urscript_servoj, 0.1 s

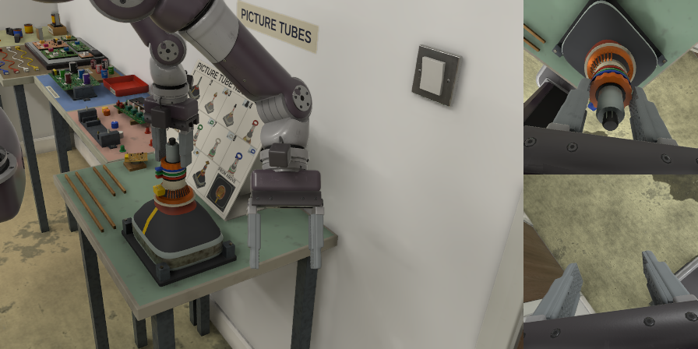R joints 17 21 65 50 139 -61 129, 405 -427 247, -31 -51 -81, -86 51 1, 74. L joints -27 35 26 86 0 33 -122, 439 -3 220, 0 0 -100, 53 -85 0, 49. Torso joints 813. Base. Camera 32 -895 690, 51 73 -46, 83 -56 3
servoj([0.2963, 0.3711, 1.1316, 0.8754, 2.4289, -1.0691, 2.2565]) # right
rq_move(55) # right
servoj([-0.4676, 0.6144, 0.4485, 1.5044, 0.0085, 0.5754, -2.1260]) # left
rq_move(123) # left
set_torso([0.813])
set_base([0.000, 0.000, 0.0000])

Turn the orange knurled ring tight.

servoj([0.2968, 0.3698, 1.1324, 0.8763, 2.4287, -1.0682, 2.2566]) # right
servoj([-0.4700, 0.6139, 0.4496, 1.5024, 0.0047, 0.5798, -2.5915]) # left
rq_move(136) # left
set_base([0.000, 0.000, -0.0002])
